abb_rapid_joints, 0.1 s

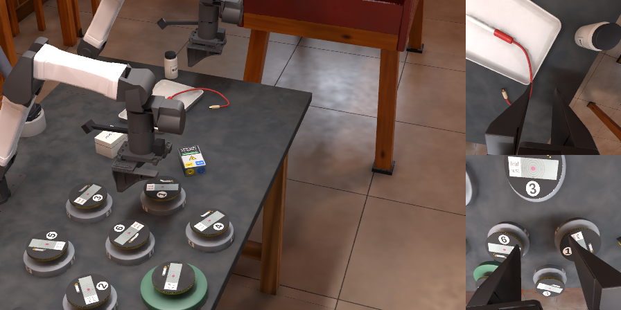R joints 2 26 74 80 92 2, 400 -293 114, -1 -3 -100, 0 100 -3, 75. L joints 1 28 74 81 90 2, 396 296 105, -6 0 -100, -2 100 1, 35. Camera 906 -1489 1115, -17 79 -59, 98 22 1
T_ROB_R: MoveAbsJ [1.8,25.9,74.3,80.5,92.0,2.1], vmax, fine, tool0;
T_ROB_R: g_MoveTo 75.0;
T_ROB_L: MoveAbsJ [0.6,27.8,74.3,81.4,90.2,1.5], vmax, fine, tool0;
T_ROB_L: g_MoveTo 35.0;

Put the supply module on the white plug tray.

T_ROB_R: MoveAbsJ [4.8,25.3,75.5,77.9,92.7,9.5], vmax, fine, tool0;
T_ROB_L: MoveAbsJ [0.9,25.4,78.0,78.8,87.5,-7.2], vmax, fine, tool0;
